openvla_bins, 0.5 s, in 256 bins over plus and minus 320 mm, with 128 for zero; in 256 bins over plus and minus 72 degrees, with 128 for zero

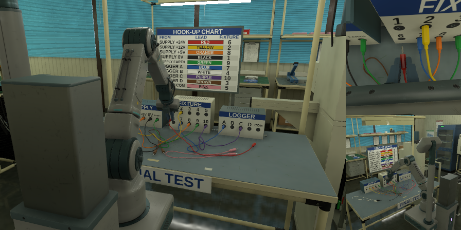R -12 16 1310, 13 70 70, 96 8 -26, 10. Base. Camera 466, 0 -96 -28

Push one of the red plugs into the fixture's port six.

127 137 135 128 129 128 0 128 128 128
